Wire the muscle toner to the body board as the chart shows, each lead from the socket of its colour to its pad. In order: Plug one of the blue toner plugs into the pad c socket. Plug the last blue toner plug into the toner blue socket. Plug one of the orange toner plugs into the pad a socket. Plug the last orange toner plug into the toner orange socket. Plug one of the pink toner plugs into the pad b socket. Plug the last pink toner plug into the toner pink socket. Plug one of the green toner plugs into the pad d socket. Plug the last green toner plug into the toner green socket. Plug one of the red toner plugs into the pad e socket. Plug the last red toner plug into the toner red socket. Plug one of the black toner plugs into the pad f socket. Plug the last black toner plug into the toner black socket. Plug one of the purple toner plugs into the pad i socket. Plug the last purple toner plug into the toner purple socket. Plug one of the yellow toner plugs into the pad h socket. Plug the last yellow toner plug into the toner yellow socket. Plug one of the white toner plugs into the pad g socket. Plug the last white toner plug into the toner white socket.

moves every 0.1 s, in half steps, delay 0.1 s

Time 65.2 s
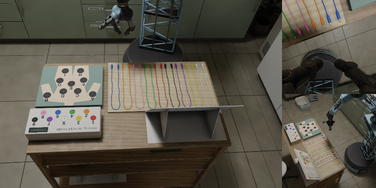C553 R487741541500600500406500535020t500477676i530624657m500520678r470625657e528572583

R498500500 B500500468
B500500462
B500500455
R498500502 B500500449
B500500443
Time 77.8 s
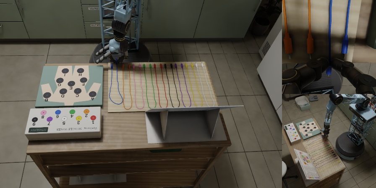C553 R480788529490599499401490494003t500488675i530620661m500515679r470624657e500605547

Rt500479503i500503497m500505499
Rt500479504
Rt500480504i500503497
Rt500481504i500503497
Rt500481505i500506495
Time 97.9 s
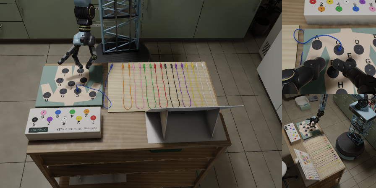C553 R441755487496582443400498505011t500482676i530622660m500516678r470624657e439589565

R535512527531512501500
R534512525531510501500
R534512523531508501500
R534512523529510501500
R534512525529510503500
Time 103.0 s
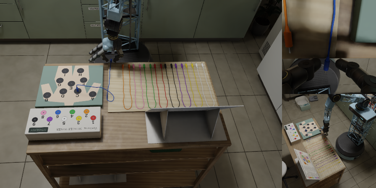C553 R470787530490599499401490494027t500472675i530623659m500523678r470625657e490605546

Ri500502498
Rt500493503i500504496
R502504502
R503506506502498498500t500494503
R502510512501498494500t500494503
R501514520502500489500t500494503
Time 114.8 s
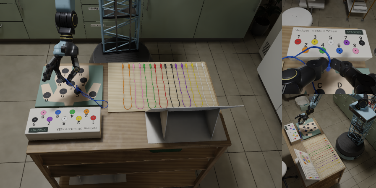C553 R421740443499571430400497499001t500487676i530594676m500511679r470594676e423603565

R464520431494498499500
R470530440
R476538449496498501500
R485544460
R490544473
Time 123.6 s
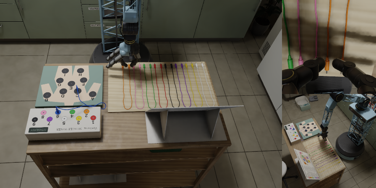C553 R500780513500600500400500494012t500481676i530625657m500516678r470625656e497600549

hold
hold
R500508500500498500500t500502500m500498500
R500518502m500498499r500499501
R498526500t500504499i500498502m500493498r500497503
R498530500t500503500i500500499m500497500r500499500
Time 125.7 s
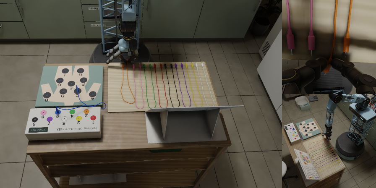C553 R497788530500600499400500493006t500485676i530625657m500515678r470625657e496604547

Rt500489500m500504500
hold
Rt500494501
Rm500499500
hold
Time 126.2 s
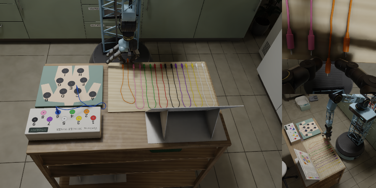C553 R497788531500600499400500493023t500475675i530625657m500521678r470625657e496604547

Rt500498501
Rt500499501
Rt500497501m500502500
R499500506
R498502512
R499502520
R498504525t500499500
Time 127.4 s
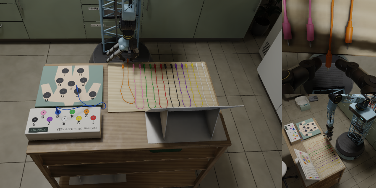C553 R497790536500600499400500493025t500474676i530625657m500523678r470625657e496606546

hold
R500500500500502500500t500502500m500499500
Rt500506500m500495500
hold
Rt500506500m500495500
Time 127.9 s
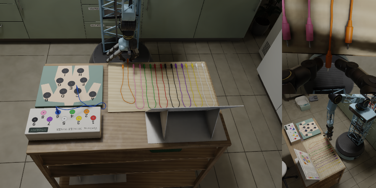C553 R497790536500600500400500494017t500479676i530625657m500519678r470625657e496606546

Rt500506500m500495500
Rt500506500m500495500
Rt500506500m500495500
Rt500502499m500498499
Rt500504498i500497503m500493497r500497503
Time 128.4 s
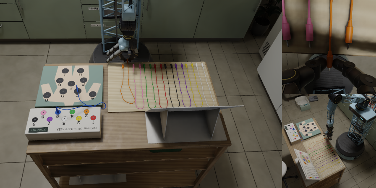C553 R497790536500600500400500494008t500484677i530625657m500516679r470625657e496606546

Rt500506497i500493506m500488495r500493506
R500500502t500507497i500493506m500488495r500493506
R499502508496500501500t500508497i500492506m500487495r500492506
R501504516492502501500i500492506r500492506
R500508526486504502500i500492506r500492506
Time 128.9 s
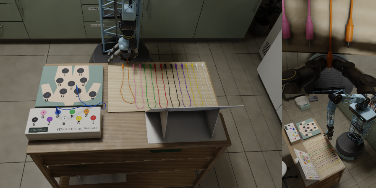C553 R497791537499600497400499495007t500485676i530615665m500515678r470615665e497606546

R499510533482506503500i500492505r500492505e526514498
R497516533478508502500i500492505r500492505e532524495
R499520529476510502500i500492505r500492505e533536491
R502528524474508504500i500492505r500492505e536550486
R503534518474508504500i500493504r500493504e540562483
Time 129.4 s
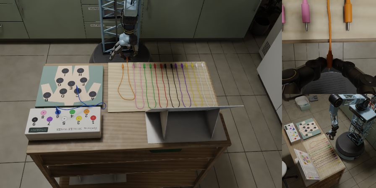C553 R497795544497598479400497502007t500485676i530605672m500515678r470605672e502611545

R503536516474508504500
R503534516474508504500
R502528514478508504500i500498501
R502520510484506503500t500506498m500491497r500499500
R501512504t500502499i500499500m500497499r500499500
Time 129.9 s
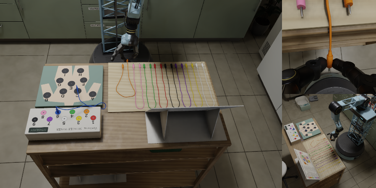C553 R497803547491591459401494510007t500485676i530599675m500515678r470599675e513631541

Rt500499500i500501500m500501500r500501500
R500500500
Rt500499500
Rt500499500m500501500
Rt500497500m500503500
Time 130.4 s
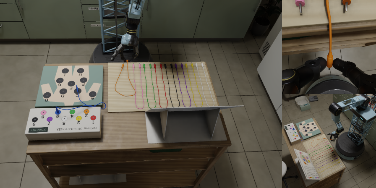C553 R497804548490590458401494510010t500483676i530600675m500517678r470600675e514632540

Rt500493500i500508495m500505500r500508495
Rt500494500i500512493r500516489
Rt500496500i500513492m500502500r500517489
Ri500512492r500516488
R499496494m500499500r500511491
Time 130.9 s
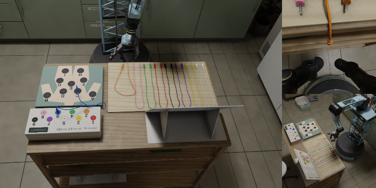C553 R497804548490590458401494510021t500477676i530613667m500521678r470617664e514632540

R500490488i500505496r500507494
R501484480i500505496
R500480476i500505496r500502498
R501482480i500505496r500501499
R502488486i500505496
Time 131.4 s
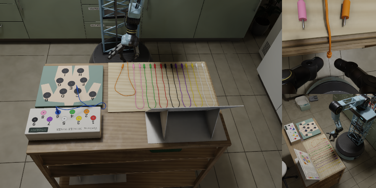C553 R497800543490590458401494510020t500477676i530620662m500520678r470624658e513626542

R501494492i500505495
Ri500504496
Ri500504496
hold
hold
R499504496496498499500
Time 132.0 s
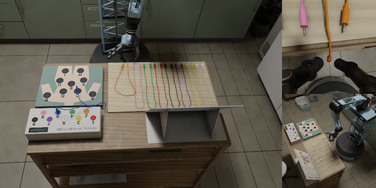C553 R497799542490590458401494510020t500477676i530621660m500520678r470624657e512625542

R497508492491496497500
R494512489491494497500
R494516489492494499500
R496514490
R499510494
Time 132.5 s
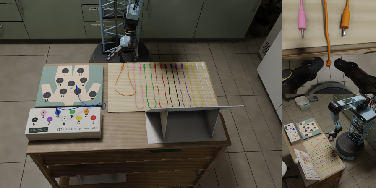C553 R496802539493588453400496507020t500477676i530621660m500520678r470624657e510630540

Re502506500
hold
hold
Rt500503500i500504497m500498500
R498500498t500506500m500494500
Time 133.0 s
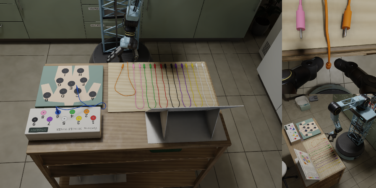C553 R496803538493587452400496507020t500477676i530621660m500520678r470624657e510632540

R500500500
Rt500506500m500494500
Rt500506500m500494500
Rt500506500m500494500
Rt500506500m500494500
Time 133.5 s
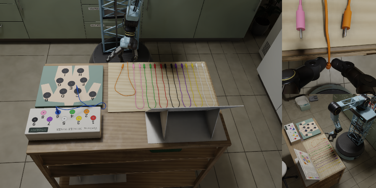C553 R496803538493587452400496507006t500484676i530625657m500514679r470624657e510632540

Rt500502499i500499501m500495498r500499501
Rt500505497i500496504m500491495r500495504
Rt500511496i500493506m500484493r500493506
Rt500511496i500493506r500492506
Ri500490508r500492506
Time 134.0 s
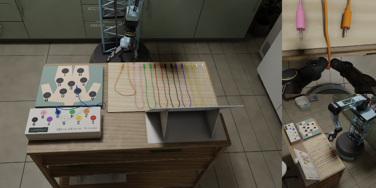C553 R496803538493587452400496507001t500487676i530619662m500511678r470620661e510632540

Ri500493505r500492506
Rt500508497i500494504m500487495r500492505
Rt500506498m500490497r500492505
Rt500505498m500491497r500492505
R500498500i500499500
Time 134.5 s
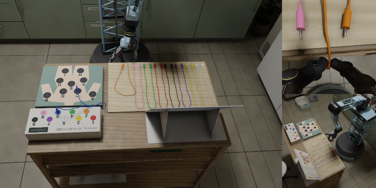C553 R496803538493587452400496507002t500487677i530609669m500512679r470608669e510632540

R500492500r500498501
R500484500r500501499
R498472502t500507498i500497501m500490496r500501499
R499460504t500507497i500495503m500489495r500499501e502460512
R501446504t500506498i500497502m500491497r500499501e503446518
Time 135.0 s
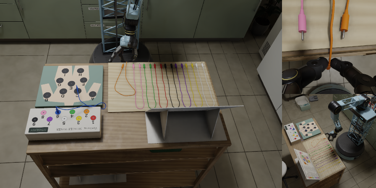C553 R496798539493587452400496507002t500487677i530607670m500512679r470605671e510625541

R500436502r500501500e500434522
R493426497500500500500i500501499e494420527
R490420491m500490496
R487416482
R481416473t500507497i500499500m500489495r500498501
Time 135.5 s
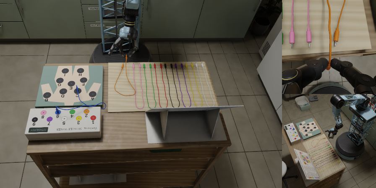C553 R495779538493587452400496507002t500487677i530605671m500512679r470606671e507603549

R478418465t500508497i500497502m500488495r500496502
R474420456t500507497i500495503m500489495r500495503
R469426446498502500500t500506498i500498501m500491497r500498501e471422547
R464434439496504501500i500502499r500502499e477438542
R462446431496508501500i500504498r500504498
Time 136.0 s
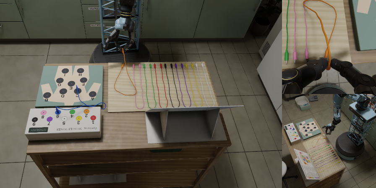C553 R487757526493587451400496508002t500487677i530602673m500512679r470602673e499580562

R458458428494512501500i500504498r500504498
R455470422490516504500
R454480418488518504500
R456492414487520504500i500501499m500490496r500501499
R451498413485522505500t500507497i500499500m500489495r500499500
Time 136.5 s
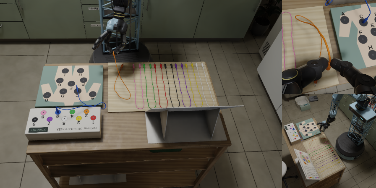C553 R475748505484583446402495521002t500487677i530606671m500512680r470606671e497579563

R451502411485524505500t500508497i500497502m500488495r500497501e530540473
R451502411485524505500i500494503m500487494r500494503e534544472
R456504414485522505500t500509496i500494504m500486494r500492504
R456506416485522505500t500510496i500493504m500485493r500493504
R459514422487520506500i500494503r500494503
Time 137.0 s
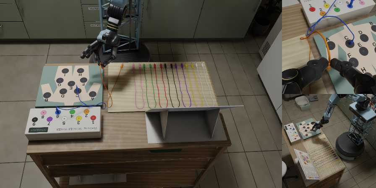C553 R462748483471575441408496540001t500487677i530601673m500511679r470601673e502587557

R464522431489516506500
R470532442490512504500
R472538452492510501500
R478544463
R484544474498502502500e504554477
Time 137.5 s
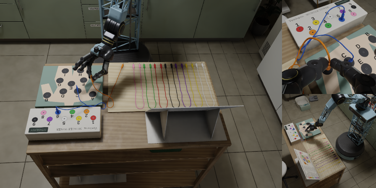C553 R452755465460569440415498553001t500487677i530595676m500511679r470595676e506603549

R489540484
R494532489498500500500
R493522493t500509496i500499500m500487494r500499501
R495516495t500506497i500501500m500490496r500501500
Rt500505498i500506497m500491497r500505498
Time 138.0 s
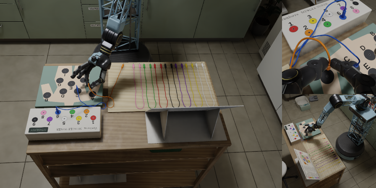C553 R449765460459568439416498554001t500487676i530594676m500512679r470595676e505614544

Ri500509496r500508496
Ri500508496r500508495
Ri500507497r500507496
hold
R500502502
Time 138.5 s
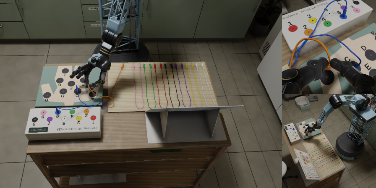C553 R449765460459568439416498554002t500487677i530605671m500512679r470605671e505614544

R503508504t500506498i500501499r500502499
R505514507500502502500i500502498
R508522511
R509530515498502502500i500501499
R504530512
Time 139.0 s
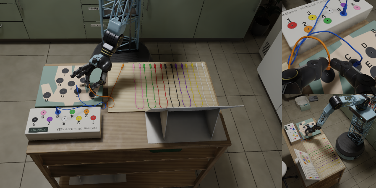C553 R450769462458568440416497555002t500487677i530608669m500512679r470607670e507618543

R503524506498500502500
R503520504
R502516502
R500512500
R498510500
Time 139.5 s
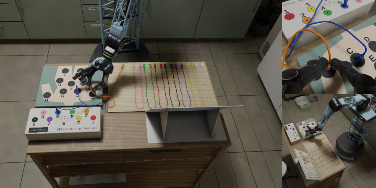C553 R451775463457567439417497555002t500487677i530608669m500512679r470607670e508623542

hold
Ri500498501m500490496r500499500
Rt500507497i500496502m500489495r500497502
Rt500508497i500493504m500487495r500494503
Rt500509496i500493504m500486494r500492504
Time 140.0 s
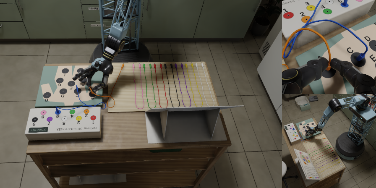C553 R451776463457566439417497555001t500487677i530605671m500512679r470606671e508624541

Rt500510496i500493504m500485494
Ri500494503m500485493r500494503
Ri500495502r500496502
hold
hold
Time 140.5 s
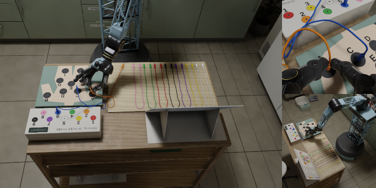C553 R451776463457566439417497555001t500487676i530595676m500511679r470596676e508624541

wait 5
R500506502502500500500
R500510502
R502514502502502500500e512516498
R500520500e512522496
R500522500
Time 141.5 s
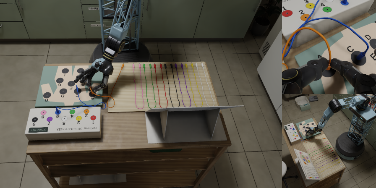C553 R451777463457567440417496556001t500487676i530595676m500511679r470596676e509625541

R498526502
R500526502
R498524502
R498524502
hold
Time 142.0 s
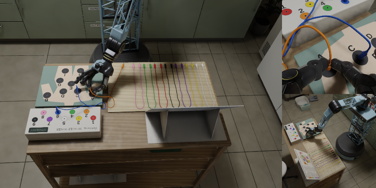C553 R451779463456566439417497556001t500488676i530595676m500512678r470596676e509627541

hold
R499512504
R499500504r500499501
R498500502t500504498i500507497m500490496r500506497
Rt500496499i500520489m500501498r500517491
R500500502t500491500i500523486m500508500r500522486
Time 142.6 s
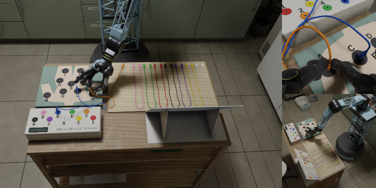C553 R451778463457567440417496556002t500487676i530598674m500512679r470598675e509626541

Rt500490500i500520487m500509500r500520486
Rt500491500i500514489m500509500r500514489
Rt500496500m500504500r500509493
Rm500501500
Ri500504497
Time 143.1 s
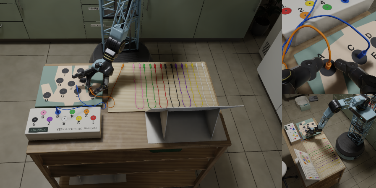C553 R451778463457567440417496556021t500477676i530622660m500521678r470625657e509626541

hold
Rt500501500i500503497
Ri500501499
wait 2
R503494506
R508486513
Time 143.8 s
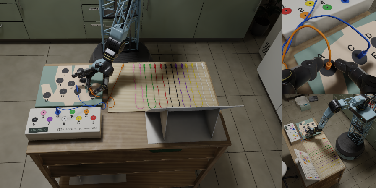C553 R451778464457567440417496556020t500477676i530625657m500521678r470625657e509625541

R513470520
R520454523
R522438523e525440526
R521424517e528432534
R518416511e522428537
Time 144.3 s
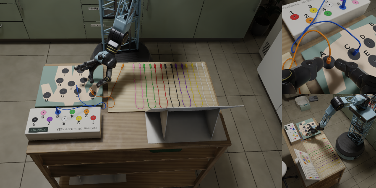C553 R456766469457567440417496555020t500477676i530625657m500521678r470625657e512615545

R516418510e523430539
R511436506
R507458503
R504480499
hold
